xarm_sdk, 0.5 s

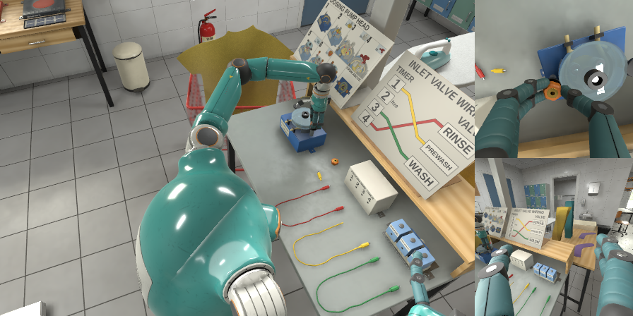R 376 -365 427, 88 47 -7, 48 -88 4, 126, tips 0 -75 146, 12 74 147, -12 74 147. L 527 366 138, -1 0 -100, 29 96 0, 16, tips 0 17 145, 12 -14 146, -12 -18 146. Base. Camera -79 -435 1050, 21 61 -76, 94 -34 -1
right.set_servo_cartesian([375.8, -365.3, 427.1, 149.6, -85.3, 58.7])
right.set_gripper_position(850)
right.move_thumb(0.0, -74.9, 145.6)
right.move_index(11.5, 73.6, 146.7)
right.move_middle(-11.5, 73.6, 146.7)
left.set_servo_cartesian([526.8, 366.3, 137.8, 180.0, -0.4, 163.1])
left.set_gripper_position(109)
left.move_thumb(0.0, 17.0, 144.6)
left.move_index(11.5, -14.5, 145.6)
left.move_middle(-11.5, -18.2, 146.1)
base.move(0.0, 0.0, 0.0)

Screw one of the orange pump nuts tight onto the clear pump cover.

right.set_servo_cartesian([376.0, -365.7, 427.0, 149.7, -85.3, 58.7])
left.set_servo_cartesian([528.5, 364.4, 138.6, 180.0, 0.0, 103.2])
left.set_gripper_position(4)
left.move_thumb(0.0, -9.3, 130.5)
left.move_index(11.5, 4.1, 137.5)
left.move_middle(-11.5, 4.1, 137.1)
base.move(0.1, 0.0, 0.0)
